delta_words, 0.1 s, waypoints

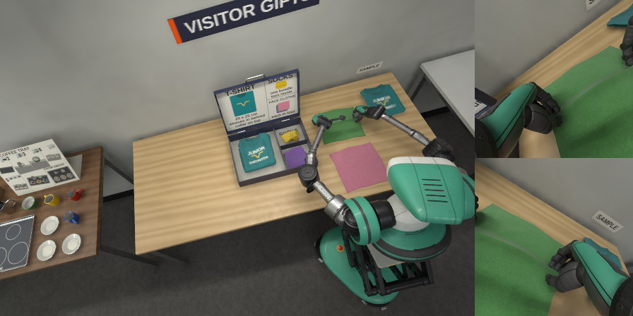R 498 1453 983, -13 99 -1, -11 0 99, 14, tips 16 32 125, 21 61 125, 4 61 125, -13 59 122, -28 60 109. L 297 1450 955, 12 99 2, 12 1 -99, 9, tips 15 -32 125, 21 -54 126, 4 -58 125, -13 -58 122, -28 -61 110. Base. Camera 2270, -14 87 47, 99 16 0

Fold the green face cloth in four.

R down 5 tipnear 1 ccw 1 close 10t499506500i500495500m500497500r500495500l500495500 L down 4 tipaway 0 close 9t500493499i500506499m500505500r500505500l500506500 B500500500
